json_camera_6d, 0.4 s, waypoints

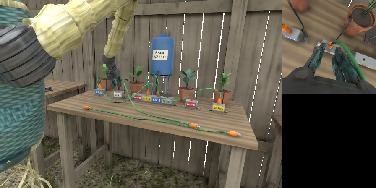R -172 -61 1319, 12 71 70, 96 10 -27, 30. Camera 377, 3 -97 -25
{"arm": {"position": [-0.172, -0.061, 1.319], "rotation": [0.261, -0.701, 0.663, 0.957, 0.099, -0.272], "gripper": 0.030}}

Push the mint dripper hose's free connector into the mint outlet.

{"arm": {"position": [-0.164, -0.117, 1.245], "rotation": [0.190, -0.685, 0.704, 0.973, 0.034, -0.230], "gripper": 0.030}}
